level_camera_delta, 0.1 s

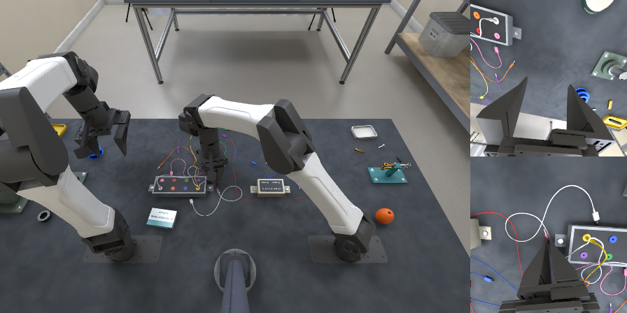R -57 621 332, 5 95 -31, -97 -4 -25, 6. L -360 522 385, 5 100 0, -100 5 -4, 75. Head 0 54. Camera 635, 0 81 58, 100 0 0

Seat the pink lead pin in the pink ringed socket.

R500499503485524499500 L500500500 E500500
